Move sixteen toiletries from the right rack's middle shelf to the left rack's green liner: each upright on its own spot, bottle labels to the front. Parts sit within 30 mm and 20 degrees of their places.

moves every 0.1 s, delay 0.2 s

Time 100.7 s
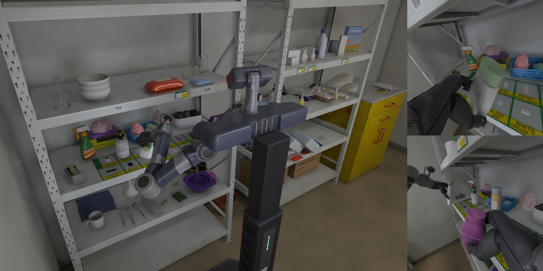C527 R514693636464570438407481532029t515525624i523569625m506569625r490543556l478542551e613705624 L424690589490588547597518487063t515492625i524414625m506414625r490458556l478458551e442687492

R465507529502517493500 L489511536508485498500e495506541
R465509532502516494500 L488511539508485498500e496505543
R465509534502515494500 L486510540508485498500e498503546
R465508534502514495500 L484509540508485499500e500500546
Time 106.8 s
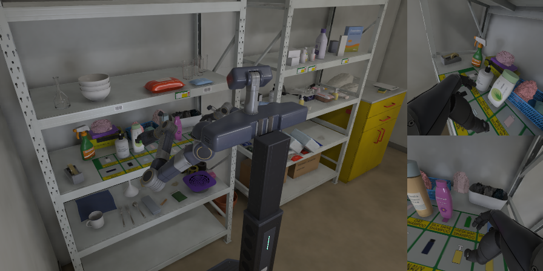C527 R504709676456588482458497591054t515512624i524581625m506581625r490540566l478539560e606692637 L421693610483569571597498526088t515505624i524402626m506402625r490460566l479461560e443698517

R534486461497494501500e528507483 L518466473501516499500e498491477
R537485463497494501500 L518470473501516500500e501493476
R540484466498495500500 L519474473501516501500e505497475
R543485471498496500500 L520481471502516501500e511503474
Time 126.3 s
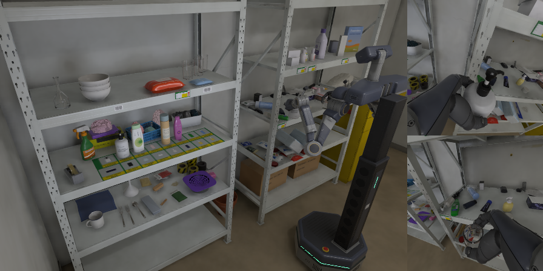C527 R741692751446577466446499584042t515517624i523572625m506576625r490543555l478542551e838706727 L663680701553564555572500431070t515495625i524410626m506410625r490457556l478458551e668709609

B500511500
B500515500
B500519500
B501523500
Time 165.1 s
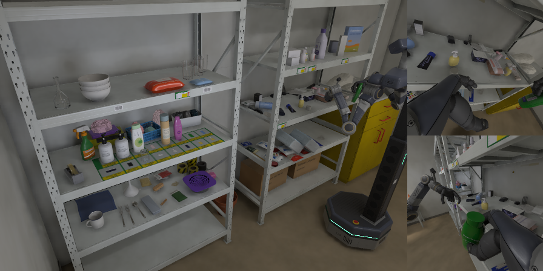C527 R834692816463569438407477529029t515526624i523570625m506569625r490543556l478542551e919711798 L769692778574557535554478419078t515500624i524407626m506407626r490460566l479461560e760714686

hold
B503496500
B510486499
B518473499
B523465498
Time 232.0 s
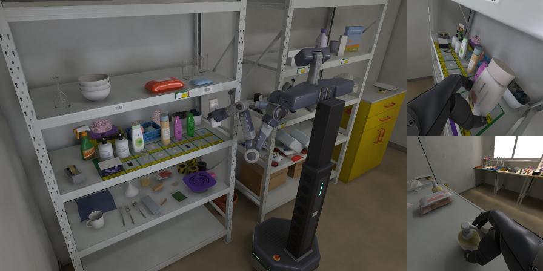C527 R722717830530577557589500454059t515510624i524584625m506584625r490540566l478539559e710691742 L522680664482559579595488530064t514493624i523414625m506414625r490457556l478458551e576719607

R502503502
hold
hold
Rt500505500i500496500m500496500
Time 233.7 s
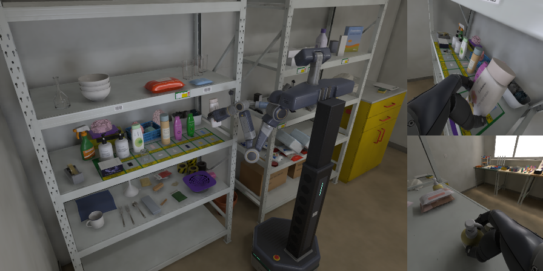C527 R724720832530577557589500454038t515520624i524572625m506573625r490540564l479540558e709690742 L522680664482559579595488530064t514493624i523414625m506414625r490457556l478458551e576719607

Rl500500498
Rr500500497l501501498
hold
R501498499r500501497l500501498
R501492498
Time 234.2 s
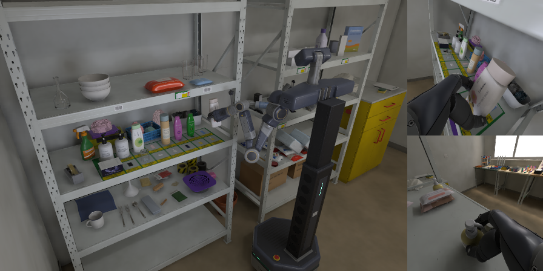C527 R724720832530577557589500454037t515520624i524572625m506572625r491540559l479540554e709690742 L522680664482559579595488530064t514493624i523414625m506414625r490457556l478458551e576719607

R500486498
R500483497501498500500r499501499l500501498
R500481495501494500500
R498482490501490500500
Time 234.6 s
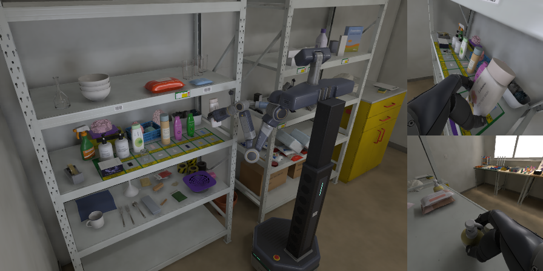C527 R724717832529577557589500455037t515520624i524572625m506572626r491541557l479541552e709690743 L522680664482559579595488530064t514493624i523414625m506414625r490457556l478458551e576719607

R496485485501486500500r500501499
R494486479501484499500
R491486474501483499500e522520477
R486488469502482499500e520520475
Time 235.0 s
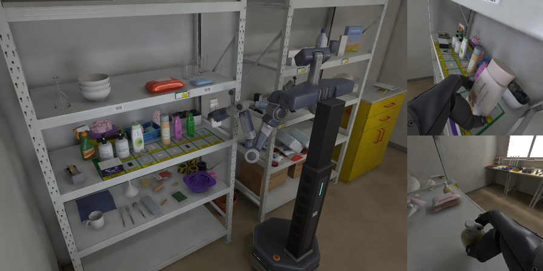C527 R722709827519576563596500471037t515520624i524572625m506572626r490542556l478542551e716695738 L522680664482559579595488530064t514493624i523414625m506414625r490457556l478458551e576719607

R482489465502482499500e515521472
R479490461501482499500e510521472
R477492458501482500500e508520471
R477495457500482501500e505519470
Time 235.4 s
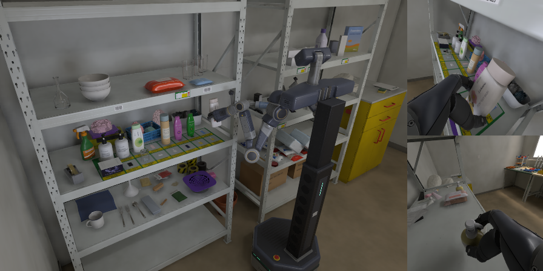C527 R714704813502574567600499498037t515520624i524572625m506572626r490542556l478542551e724704726 L522679664482559579595488530064t514493624i523414625m506414625r490457556l478458551e576719607

R478496457499482501500e502518470
R482499460499483501500e501518468
R486502463499483502500e500518464
R488503464500483502500e495518461
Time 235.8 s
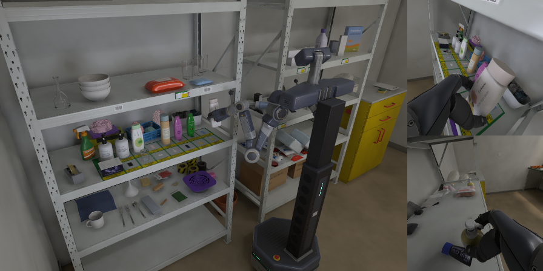C527 R703702795483574565597500525037t515520624i524572625m506572626r490542556l478542551e727713712 L522680664482559579595488530064t514493624i523414625m506414625r490457556l478458551e576719607

R489503464500485502500e489518460
R490503469500490501500e485514465
R492502476500494500500e484510473
R496501486500497500500e490505486
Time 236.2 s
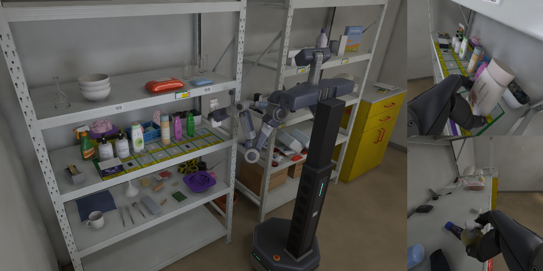C527 R697704779467574559588502547037t515520624i524572625m506572626r490542556l478542551e724722695 L522680664482559579595488530064t514493624i523414625m506414625r490457556l478458551e576719607

hold
hold
hold
hold
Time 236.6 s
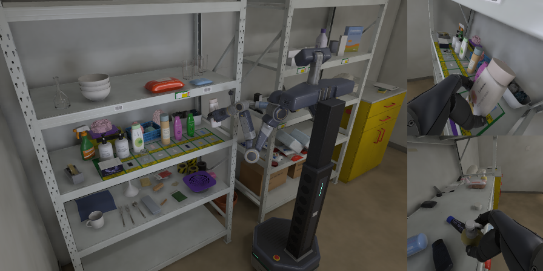C527 R695704774465574558587502550037t515520624i524572625m506572626r490542556l478542551e720725687 L522680664482559579595488530064t514493624i523414625m506414625r490457556l478458551e576719607

hold
B499503500
B496511500
B491522500
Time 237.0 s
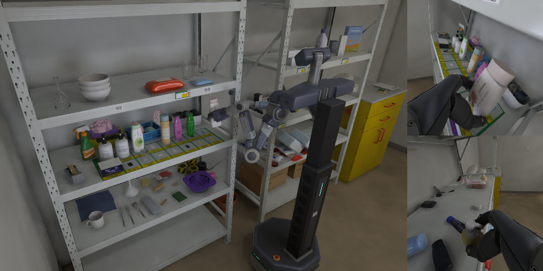C527 R695704774465574558587502550037t515520624i524572625m506572626r490542556l478542551e720724687 L522680664482559579595488530064t514493624i523414625m506414625r490457556l478458551e576719607

B486532500
B482542500
L497500493 B479550499
B477555499
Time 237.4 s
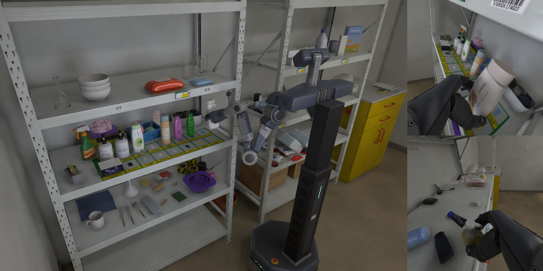C527 R689705765465574558587502550037t515520624i524572625m506572626r490542556l478542551e714724680 L516679655482559578595489530064t514493624i523414625m506414625r490457556l478458551e571719600

B475556500
B475556500
B477555499
B479551499
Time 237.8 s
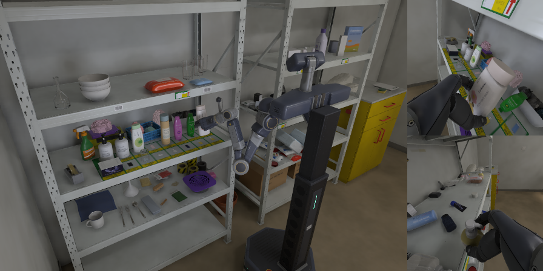C527 R673704742465574558587502550037t515520624i524572625m506572626r490542556l478542551e700725658 L500680632482559579595488530064t514492624i523414625m506414625r490457556l478458551e556719578

B481544500
B485535500
B490525500
B494514500
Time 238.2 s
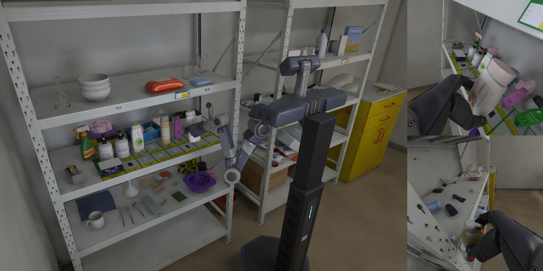C527 R660704722465574558587502550037t515520624i524572625m506572626r490542556l478542551e686724638 L486680612483559579595488530064t514492624i523414625m506414625r490457556l478458551e542719558

B498506500
B499509500
B499520500
B498533500
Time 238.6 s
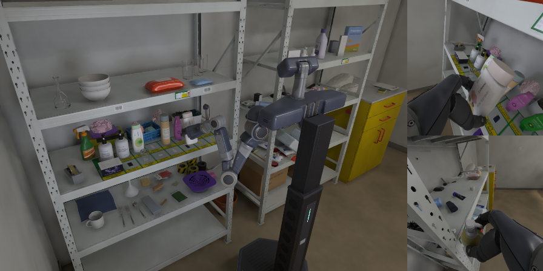C527 R657704718465574558587502550037t515520624i524572625m506572626r490542556l478542551e681724631 L484679608483559579595488530064t514493624i523414625m506414625r490457556l478458551e537719552

B497543500
B497551500
B497556500
B497557500
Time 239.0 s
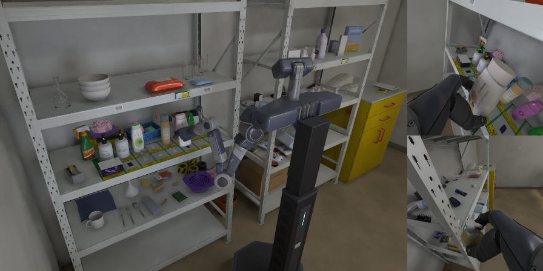C527 R647705711465574558587502550037t515520624i524572625m506572626r490542556l478542551e671724623 L474679602482559578595489530064t514493624i523414625m506414625r490457556l478458551e527719544

B496556500
B497552500
B497546500
B498537500
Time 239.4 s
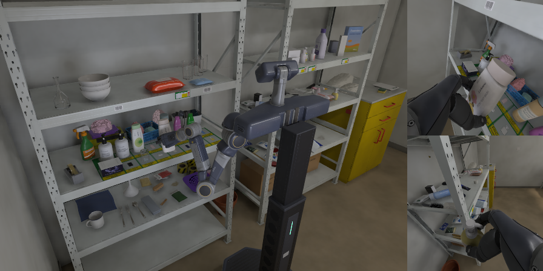C527 R623704694465574558587502550037t515520624i524572625m506572626r490542556l478542551e650724609 L450680584483559579595488530064t514493624i523414625m506414625r490457556l478458551e506719529

B498527500
B499516500
hold
hold
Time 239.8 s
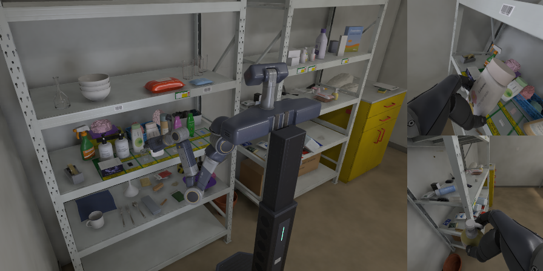C527 R610704684465574558587502550037t515520624i524572625m506572626r490542556l478542551e636724598 L437680575483559579595488530064t514492624i523414625m506414625r490457556l478458551e492719519

hold
hold
hold
hold
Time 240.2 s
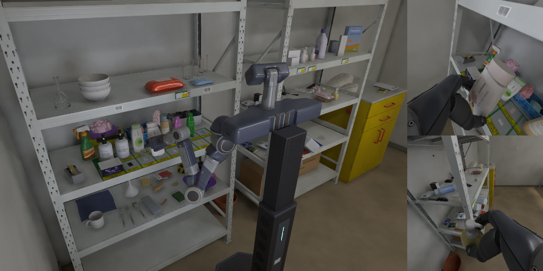C527 R612705685465574558587502550037t515520624i524572625m506572626r490542556l478542551e635724598 L439679576482559579595489530064t514493624i523414625m506414625r490457556l478458551e491719518

hold
hold
hold
R492500496500499500500 L502500505
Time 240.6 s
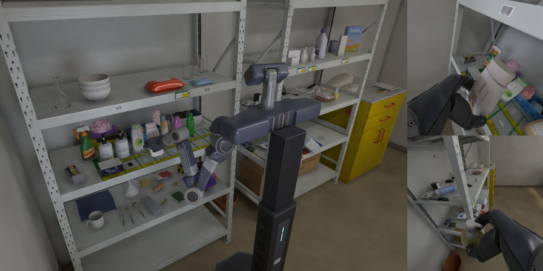C527 R610704684465574558587502550037t515520624i524572625m506572626r490542556l478542551e635724598 L437680575483559579595488530064t514493624i523414625m506414625r490457556l478458551e491719518

R479500492500497500500 L501502511500499501500
R468500490500494500500 L499504516
R462500488500491499500e499499511 L498505520501499501500
R460500487500488498500e501498511 L499506524501498501500
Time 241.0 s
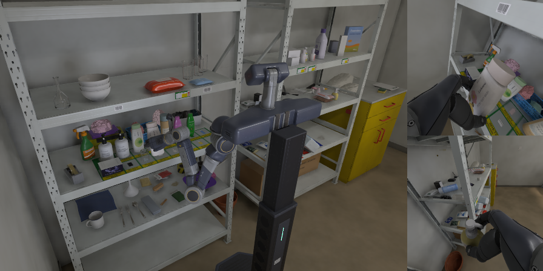C527 R604705683463574557585502552037t515520624i524572625m506572626r490542556l478542551e634725599 L438681579481559578595489531064t514493624i523414625m506414625r490457556l478458551e491719519

R463500488500485498500e501497511 L500507527500497501500
R466499488499483497500 L500507529500496502500
R467498488499482496500 L500507530501496503500
R466496486499482496500 L499508530501496502500
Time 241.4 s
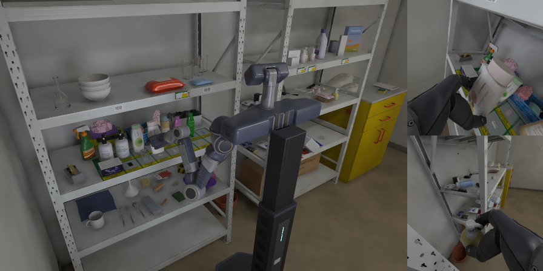C527 R586705678455575548573499568037t515520624i524572625m506572626r490542556l478542551e634724603 L436684590478559578594490534064t514492624i523414625m506414625r490457556l478458551e491720524

R464495483498483497500e499490530 L499509530501496502500
R460493480498483497500e494487537 L498509529501496502500
R458493479498483497500e487487538 L498509529501497502500
R456493480498483497500e481486535 L498509530501497502500
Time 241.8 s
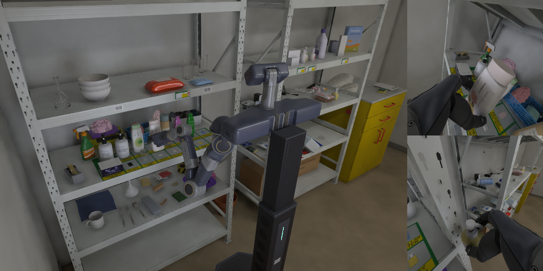C527 R569703671449579533552498585037t515520624i524572625m506572626r490542556l478542551e634721613 L435689605471557577592493540064t514493624i523414625m506414625r490457556l478458551e491720530

R455493481498483498500e478486532 L498510529500496502500
R456494484498483500500e479487526 L497509529500497502500t505457490i499521497m500520496
R457496487498483501500e481489520 L496509529501497502500
R459497492499482501500e485491515 L495509529501497501500
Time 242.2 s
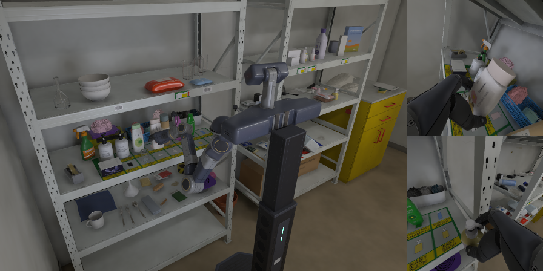C527 R549701662446582517528499596037t515520624i524572625m506572626r490542556l478542551e626715629 L433694618466556575589495544064t514493624i523414625m506414625r490457556l478458551e489719535

R460499497499482502500e489492512 L495509528500497501500
R462501502499483503500e492493509 L493508527500497501500
R465503506499483503500e495494508 L492507527500497502500
R467505509499483503500e497494507 L492506525
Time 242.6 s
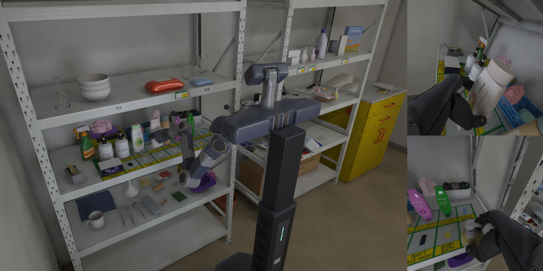C527 R529701659442582500501501600037t515520624i524572625m506572626r490542556l478542551e619710637 L430698632461555574587497549064t515493624i523414625m506414625r490457556l478458551e484715543

R468506511499483504500e497493507 L492506523501498501500
R470507512500483504500 L492506521501497501500
R473508513500483503500 L492506519500498501500
R476509513500483502500 L492505517500498501500
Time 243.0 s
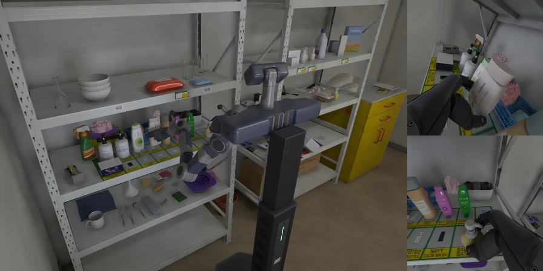C527 R514703662441579482475503597037t515520624i524572625m506572626r490542556l478542551e616707640 L426702644457554573585498552064t515493624i523414625m506414625r490457556l478458551e481711551

R479510513500483502500 L493507515500498501500e495490513
R484510511500485502500 L495508512e496492510
R490510508500489502500 L497509508500499501500e499495508
R493514505501494501500 L499510504
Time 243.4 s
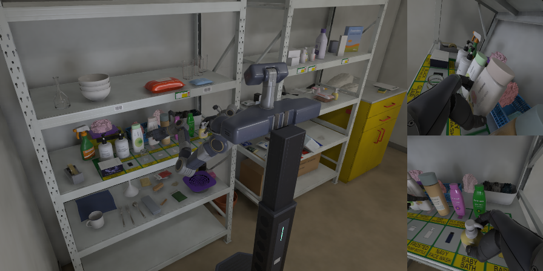C527 R502708667446577467450503587037t515520624i524572625m506572626r490542556l478542551e613703644 L422706652454553571584499554064t515493624i523414625m506414625r490457556l478458551e479707557

R494519504 L501509501
R497521502 L501508499
R500518500 L501507499
R501514499500500500500 L501506499
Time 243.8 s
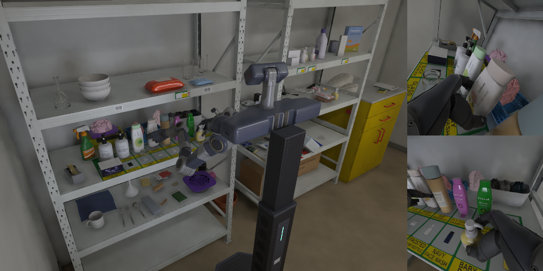C527 R499714670448577463443502582037t515520624i524572625m506572626r490542556l478542551e611702645 L421710654453553571583500555064t515493624i523414625m506414625r490457556l478458551e480706559

R502510499e501501500 L501504499
hold
R502504499
hold
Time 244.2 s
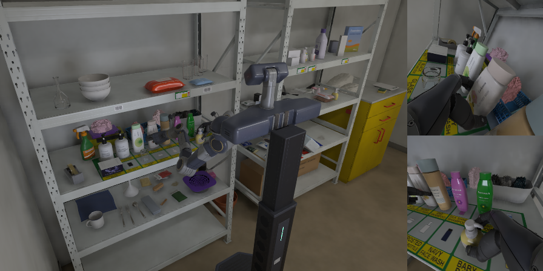C527 R498720670448577463443501582037t515520624i524572625m506572625r490542556l478542551e612705643 L421713654453553571583500555064t515493625i523414625m506414625r490457556l478458551e480707558

hold
R500499500500500500500
Rt502527492i497486497m500487496r500501500
R501500499
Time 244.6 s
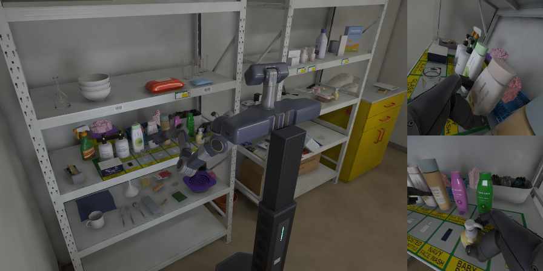C527 R498720670448577463443501582037t515520625i524572625m506572625r490542556l478542551e612705643 L421713654453553571583500555064t516493625i523414625m506414625r490457556l478458551e480707559

L501500498
R501499499
R500499499500500500500
hold
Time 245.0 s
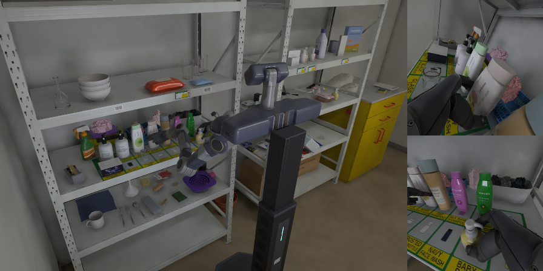C527 R498720670448577463443501582037t515520624i523572625m506572625r490543556l478542551e612705643 L421714654453553571583500555064t516493625i523414625m506414625r490457556l478458551e480707559

L500500499
hold
Rt501514497i499493499m500494498 Lt501478498i499511500m500510499
Rt500499500i500499500m500499500 Lt501500500i500500501m500501500
Rt500499500i500501500m500501500 Lt500501500i500498500m500499500
Rt500498500i500503500m500503500 Lt500502500i500497500m500497500
Rt500498500i500504500m500504500 L500500499t500502500i500496500m500496500
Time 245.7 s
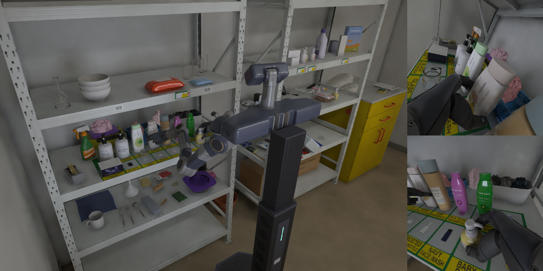C527 R498720670448577463443501582038t515519624i523572626m506573626r490543556l478542551e612705643 L421714654453553571583500555065t516494625i524413625m506414626r490457556l478458551e480707559

Rt500494500i500508500m500508500r500499502l500499501 Lt499508499i500493500m500492500r500501502l500501501
Rt500490500i500511500m500511500r500500504l501497503 Lt499512499i500488500m500487500r500500504l500500503
Ri501509500r500499504l500498505 Lt499508500i500492500m500492500r500501504l500501503
Rt500495500 Li500497499l501503504
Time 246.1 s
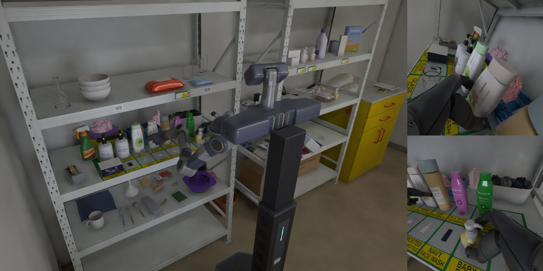C527 R498720670448577463443501582047t515515624i523577626m506577626r490543557l478541551e612705643 L421714654453553571583500555075t516499624i524408626m506409626r490457557l478459551e480708558

Rr500497504l500500502 Lt500499501i500501500r500503504l501502504
R502498499r500498504l501500502 L503497497r500502504l501501504
R502494500500500499500r500499505 L505494492r500501505
R503487500r500500502l500500502 L508490487t500499500r500500502l500500502
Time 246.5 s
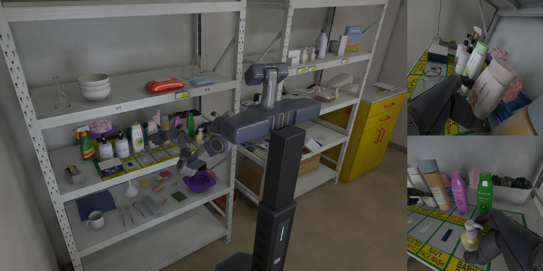C527 R498720670448577463443501582063t515507624i524586626m506586626r490542561l478539556e612705643 L421714654453553571583500555091t515507624i524401625m506401626r490458561l478461555e480708558

R504479499r500500502l500500502 L512488483r500500502
R505472498 L514486481501502500500
R506466496l500500502 L514486480501506500500
R507462491501498500500e500484512 L516486478500510500500
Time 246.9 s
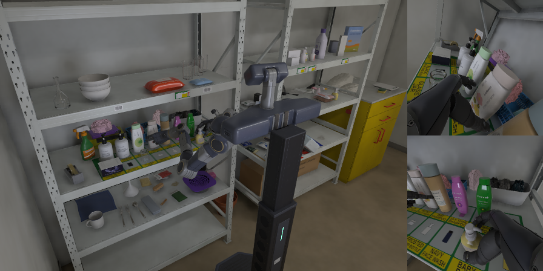C527 R499715670448577463443501582064t515507624i524586626m506586626r490540565l478539558e612703645 L424710649453553571583500555089t515505625i524401626m506401626r490460566l479461559e482710555

R509459484502497501500e502484512 L520484474500514500500e508512470
R512458478502497501500e503487510 L524481472500516500500e511513468
R514460472503497501500e502488509 L526481470500517500500e515513470
R516462470504497501500 L527482470501518500500e518512472
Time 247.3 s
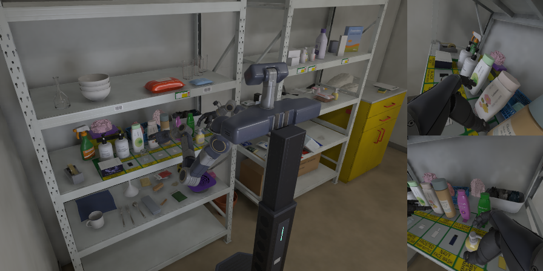C527 R502701668449578463442500581064t515507624i524586626m506586626r490540566l478539560e612697649 L430705641462553576589499545089t515505625i524401626m506401626r490460566l478461559e485716544

R518464470504497501500 L528482472501518499500
R522469469506496501500 L527483473500517499500
R529477469509495502500 L527485474500517500500
R535490476511494502500e525505496 L527485476500518500500
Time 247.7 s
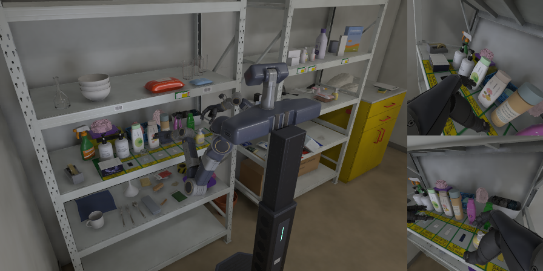C527 R509681654449579466438494578064t515507624i524586626m506586626r490540566l478539560e614692653 L444696627486552584599498517089t515505625i524401626m506401626r490460566l478461559e493721531

R539507486513492502500 L526485477500518500500
R539519494514490502500 L525487478500518500500
R538521499513489501500 L524489480501518500500e504499486
R535518501509487501500 L522491483501518500500
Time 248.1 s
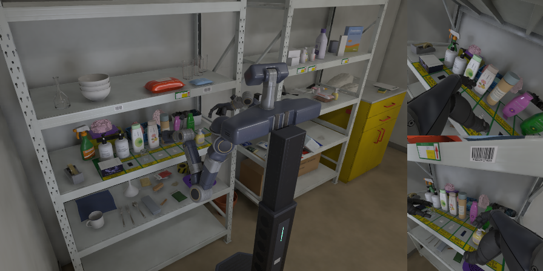C527 R523677644449582475432479570064t515507624i524586626m506586626r490540566l478539560e624694650 L456689616509552585600498491089t515505625i524401626m506401626r490460566l478461559e500724524

R531514500505484501500 L519492485501518500500
R529511501502483501500 L518493486501518500500
R528510502499483500500 L518494486501518500500
R530509502499484501500 L520493485501517500500
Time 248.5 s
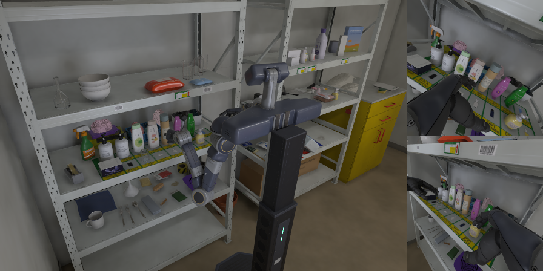C527 R539685644451584477421468552064t515507624i524586626m506586626r490540566l478539560e640706635 L467685608531551580593499464089t515505625i524401626m506401626r490460566l478461559e501723519

R533510501500485502500e513506482 L522492484501517500500
R533509499501487502500 L523492483501515499500
R528508499502491501500 L521493484501511499500
R518505499 L515495489501506500500
